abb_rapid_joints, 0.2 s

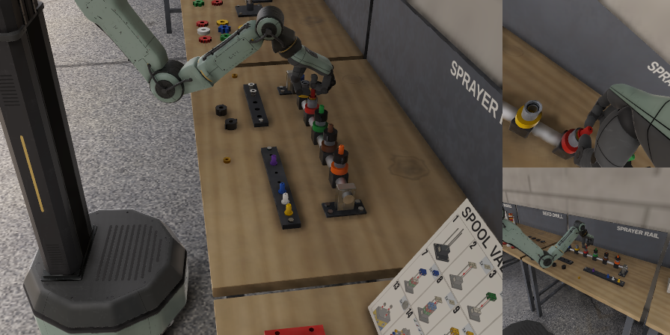R joints 12 29 101 9 -92 -11, 713 -86 922, 3 0 -100, 100 3 3, 6, tips 23 38 129, 24 71 131, 8 54 76, -13 52 68. Torso joints 580. Base. Camera 502 -1509 1685, 2 82 -58, 100 -3 -1
MoveAbsJ [12.2,29.0,101.2,8.6,-92.4,-10.8], vmax, fine, tool0;
g_MoveTo 5.7;
Set_thumb [22.5,37.8,128.7];
Set_index [24.3,70.7,130.9];
Set_middle [7.8,54.5,76.1];
Set_ring [-13.3,52.0,67.8];
Set_torso [579.6];
Set_base [0.0,0.0,0.0];

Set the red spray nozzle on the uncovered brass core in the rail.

g_MoveTo 13.6;
Set_thumb [22.5,33.8,128.7];
Set_index [23.4,78.5,130.2];
Set_middle [7.8,54.5,83.1];
Set_ring [-13.3,49.0,75.8];
